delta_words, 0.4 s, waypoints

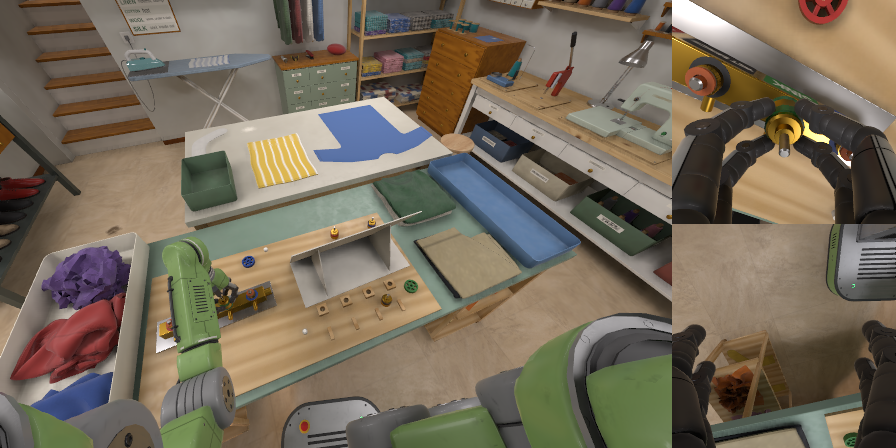R 486 671 47, 0 100 0, -99 0 -10, 126, tips 18 -74 147, 18 74 147, -18 74 147, -18 -74 147. L -354 741 317, 0 100 0, 65 0 76, 15, tips 19 16 147, 18 -15 147, -18 -16 147, -18 17 147. Base. Camera 829, 0 76 65, 100 0 0

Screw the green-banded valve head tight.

R right 0i500500500m500500500r500500500 L down 1 cw 7 close 15t500493496i500513494m500513495r500486494 B500500500
